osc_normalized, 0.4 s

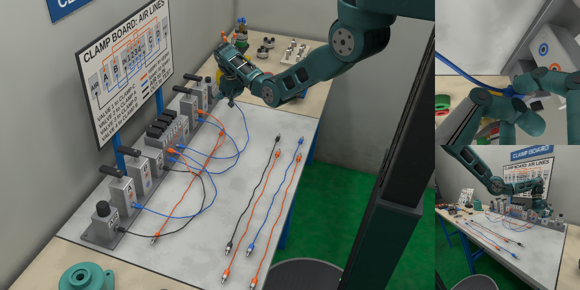R 539 -319 103, 41 -34 -84, 89 -4 45, 24, tips 0 29 105, 14 8 136, -14 8 136. Base. Camera 29 923 973, 31 -71 -64, -92 -40 0

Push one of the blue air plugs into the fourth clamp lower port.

[0.126, 0.047, 0.033, -0.022, 0.072, 0.278, 0.88, 0.000, 0.000, 0.000, 0.000, 0.000, 0.000, 0.000, 0.000, 0.000, 0.000, 0.000, 0.000]
